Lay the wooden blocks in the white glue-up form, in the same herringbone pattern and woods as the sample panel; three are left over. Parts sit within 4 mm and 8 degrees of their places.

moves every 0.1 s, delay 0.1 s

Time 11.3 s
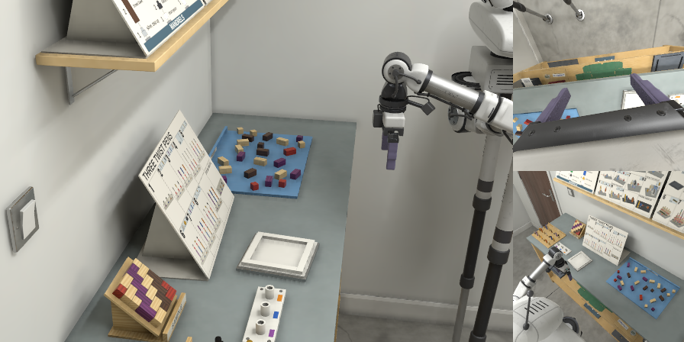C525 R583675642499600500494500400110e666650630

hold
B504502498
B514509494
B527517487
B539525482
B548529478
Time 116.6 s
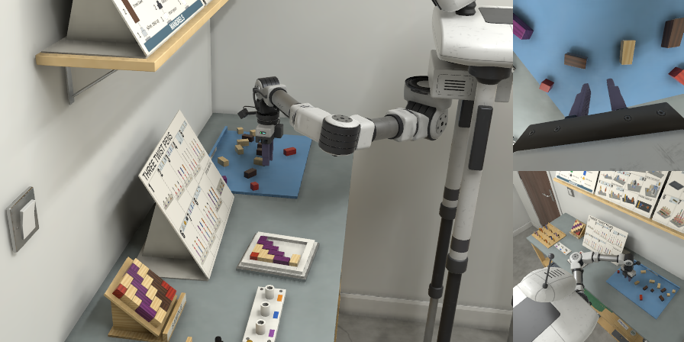C525 R509717729501600500530500595031e550663650

R496501524501509501500
R498500512
R499500504501501500500
hold
hold
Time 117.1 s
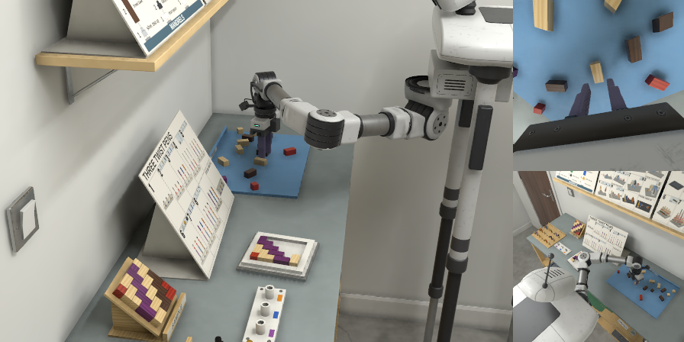C525 R507717741500600500544500590031e543663659

hold
hold
R500504500
R501509500
R501513500499499500500
R501514499
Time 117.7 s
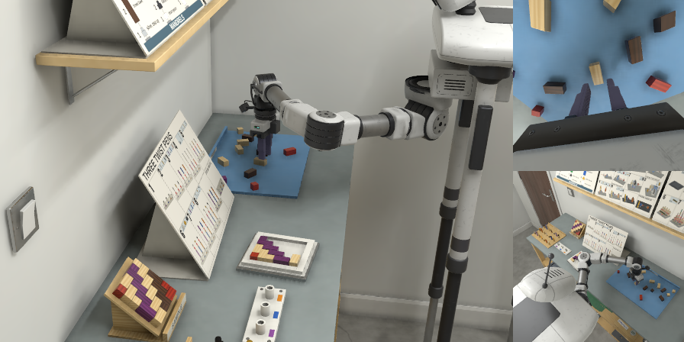C525 R507719742500600500544500590031e543664659

R500511500500500500500
R500507500
hold
hold
hold
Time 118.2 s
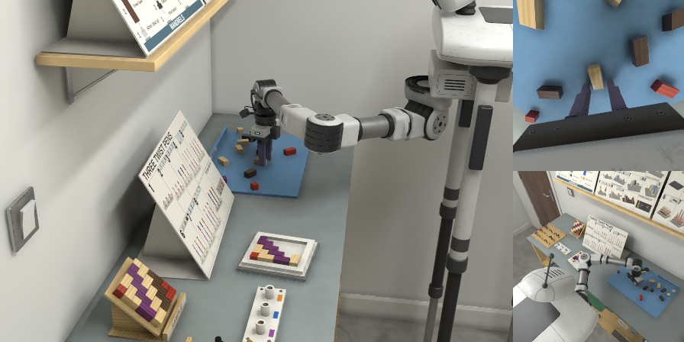C525 R507724742500600500544500590031e543666659

R500500500500500500469
hold
hold
hold
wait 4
R500488500
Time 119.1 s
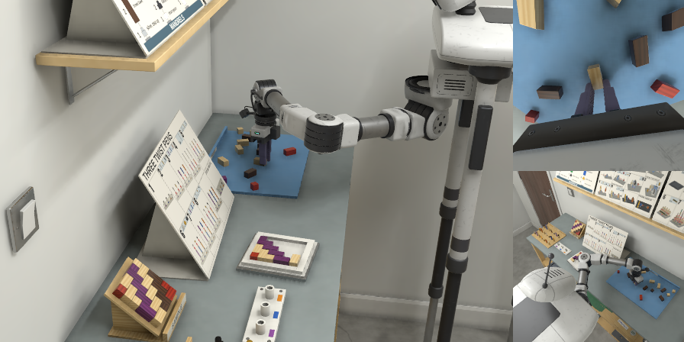C525 R507724742500600500544500590018e543666659

R500477499
R500474494500497500500
R501481485500494500500
R503489467500487500500
R506496449500481500500
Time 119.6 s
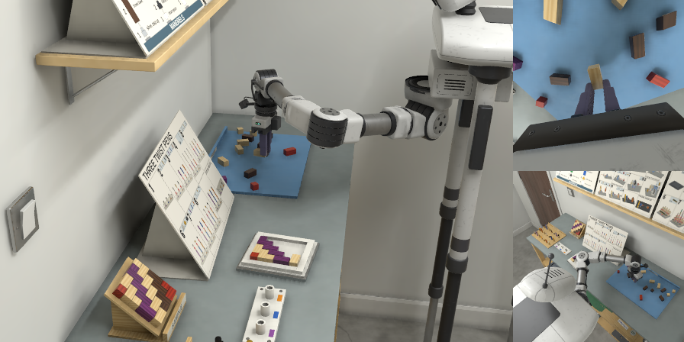C525 R507715739500600500540500591018e545661657

R508499437500477500500
R508500434500475499500e542502457
R507500433500474499500e545503460
R507500432500474499500e546504464
R508500432499475500500
